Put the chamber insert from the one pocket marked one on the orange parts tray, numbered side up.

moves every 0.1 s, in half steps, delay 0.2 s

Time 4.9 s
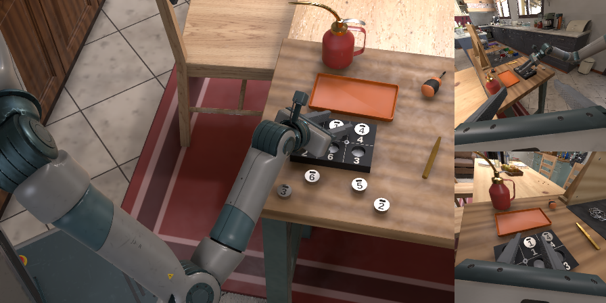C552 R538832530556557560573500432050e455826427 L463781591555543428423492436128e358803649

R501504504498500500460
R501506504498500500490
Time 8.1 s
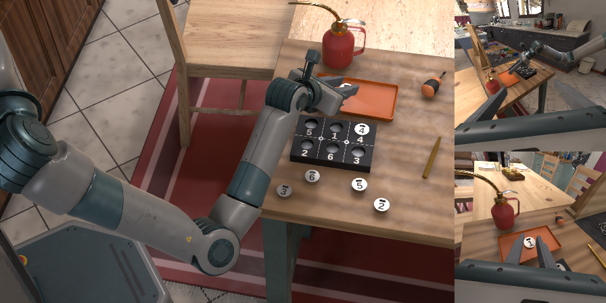C552 R546825552556557560573500431032e465822450 L463781591555543428423492436128e358803649

R503538508
R503528504
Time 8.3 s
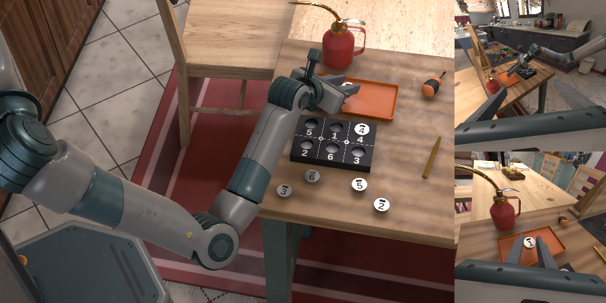C552 R547829555556557560573500431032e464823452 L463781591555543428423492436128e358803649

R500520502
hold
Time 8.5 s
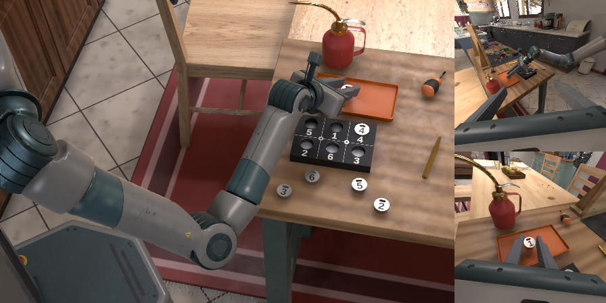C552 R547832556556557560573500431032e463824453 L463781591555543428423492436128e358803649

R500506502
hold
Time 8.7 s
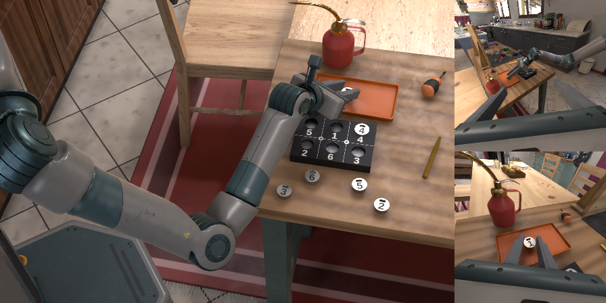C552 R547834556556557560573500431032e462824453 L463781591555543428423492436128e358803649

hold
R500504502500500500518
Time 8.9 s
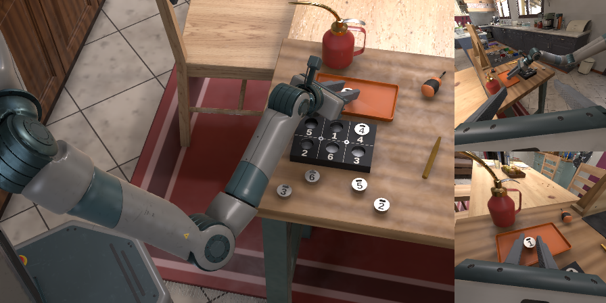C552 R547834556556557560573500431032e462825452 L463781591555543428423492436128e358803649

hold
hold
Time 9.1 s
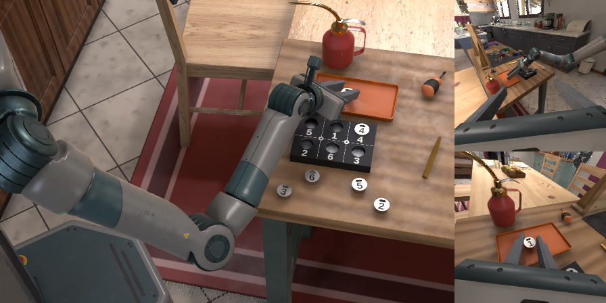C552 R547834556556557560573500431034e462825452 L463781591555543428423492436128e358803649

hold
R500496502
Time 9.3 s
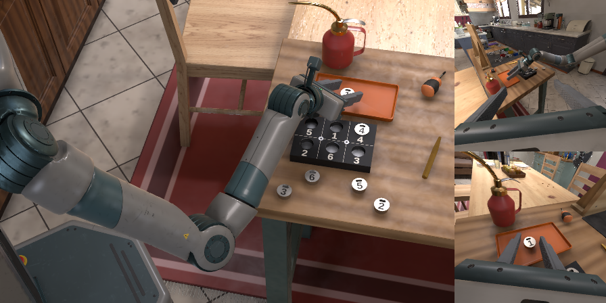C552 R547834556556557560573500431050e462825452 L463781591555543428423492436128e358803649

R500486502
R498468498
R493454493
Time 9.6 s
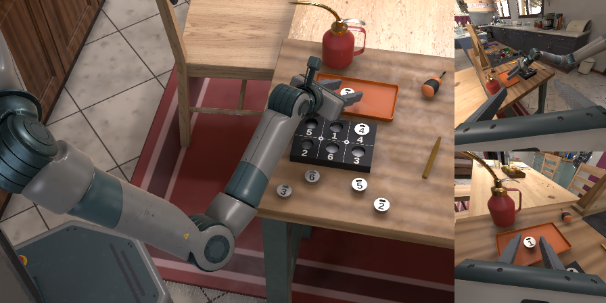C552 R547834556556557560573500431050e462825452 L463781591555543428423492436128e358803649

R486438486
R474426476
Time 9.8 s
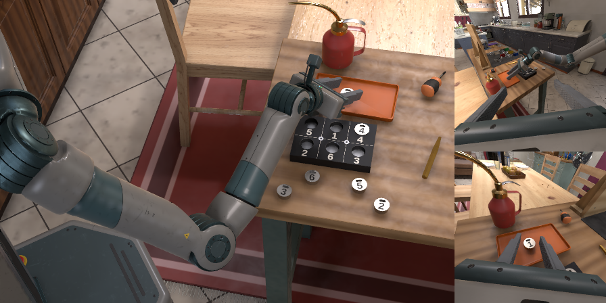C552 R546832556556557560573500431050e463824452 L463781591555543428423492436128e358803649

R465420467
R459422458
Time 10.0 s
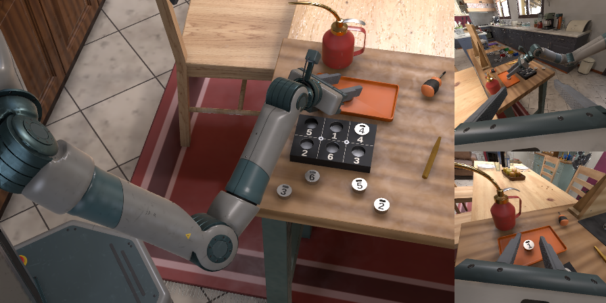C552 R545826554557557560573500431050e464823451 L463781591555543428423492436128e358803649

R459430458
R462442461
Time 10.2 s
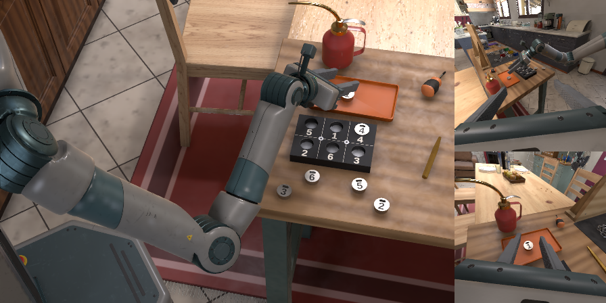C552 R542819551557557560573500431050e465821449 L463781591555543428423492436128e358803649

R469456468
R474468478
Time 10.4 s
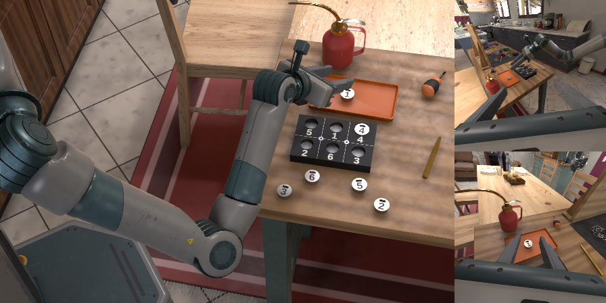C552 R538812547557557560573500431050e466820446 L463781591555543428423492436128e358803649

R486480486
R493490495
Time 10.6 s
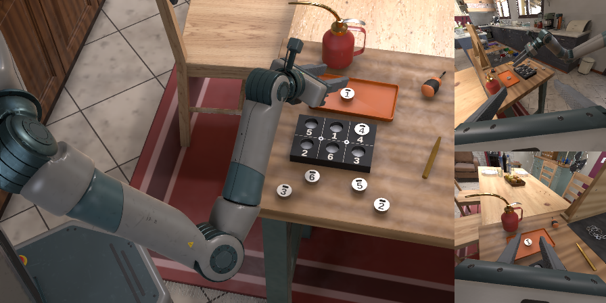C552 R535807543557557560573500431050e467819443 L463781591555543428423492436128e358803649

hold
hold
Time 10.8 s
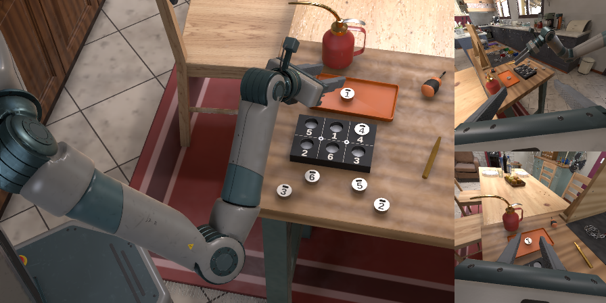C552 R533805542557557560573500431050e467818442 L463781591555543428423492436128e358803649

hold
hold
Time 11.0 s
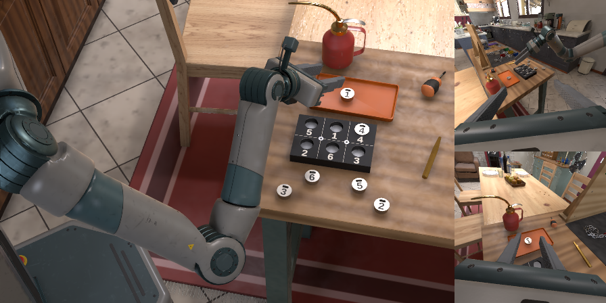C552 R533804541556557560573500431050e468818442 L463781591555543428423492436128e358803649

hold
hold
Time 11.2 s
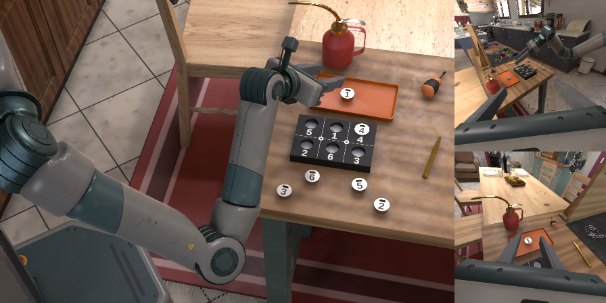C552 R533804541556557560573500431050e468818442 L463781591555543428423492436128e358803649

hold
hold
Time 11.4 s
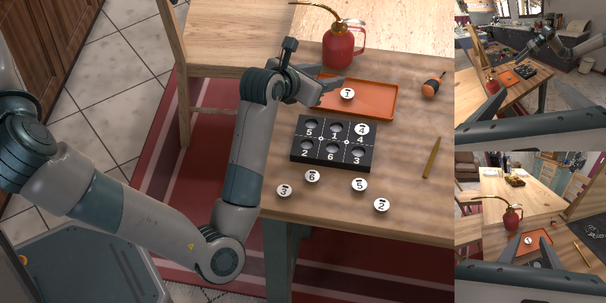C552 R533804541556557560573500431050e468818442 L463781591555543428423492436128e358803649

hold
hold
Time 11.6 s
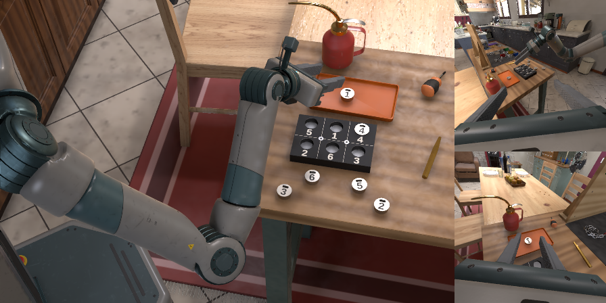C552 R533804541556557560573500431050e468818442 L463781591555543428423492436128e358803649

hold
hold
hold
hold
hold
hold
hold
hold
hold
hold
hold
hold
hold
hold
hold
hold
R500502502
done
